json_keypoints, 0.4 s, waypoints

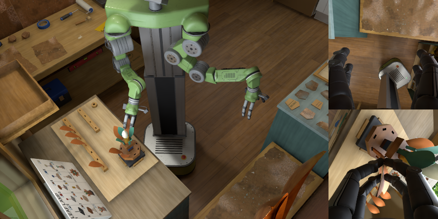R 377 -173 202, 54 -24 -81, 83 -1 56, 0, tips 19 -4 146, 18 8 146, -18 7 146, -18 -5 146. L 236 534 209, 9 19 -98, 77 -64 -5, 126, tips 18 74 147, 18 -74 147, -18 -74 147, -18 74 147. Base. Camera 1251 163 1540, -60 -8 -80, -6 100 -6
{"right": {"points": [311.8, -144.6, 298.6, 368.6, -173.3, 196.3, 385.2, -173.5, 207.5], "thumb": [18.8, -4.4, 145.9], "index": [18.4, 7.9, 145.7], "middle": [-18.4, 7.3, 146.0], "ring": [-18.4, -4.8, 146.0]}, "left": {"points": [225.3, 512.1, 326.9, 291.6, 487.6, 205.5, 179.6, 581.1, 213.3], "thumb": [18.4, 74.0, 146.6], "index": [18.4, -74.1, 146.5], "middle": [-18.4, -74.1, 146.5], "ring": [-18.4, 74.1, 146.5]}, "base": [0.0, 0.0, 0.000]}

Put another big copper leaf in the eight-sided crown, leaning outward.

{"right": {"points": [307.4, -146.1, 288.2, 367.3, -174.9, 187.8, 383.5, -174.7, 199.4], "thumb": [18.1, 15.6, 133.9], "index": [18.4, -20.0, 128.0], "middle": [-18.4, -23.4, 126.7], "ring": [-18.4, 25.3, 126.9]}, "left": {"points": [225.3, 512.3, 326.8, 291.6, 487.8, 205.4, 179.6, 581.2, 213.3]}, "base": [0.0, 0.1, 0.000]}
